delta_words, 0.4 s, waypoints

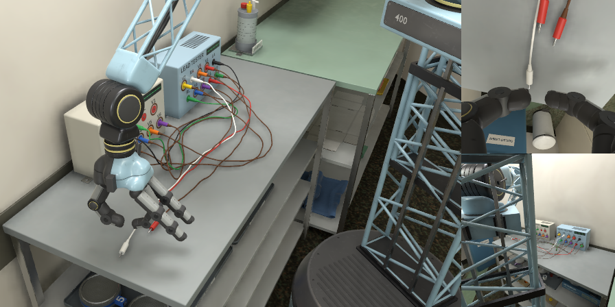R -191 721 747, 3 99 -14, 98 -6 -18, 17, tips 0 -21 158, 30 125 157, 0 19 160, -30 125 157. Base. Camera 790, 2 57 82, 100 -4 0

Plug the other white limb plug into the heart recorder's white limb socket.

R left 4 down 62 away 3 ccw 5 close 1t500500500i500500500m500500500r500501500 B500500500
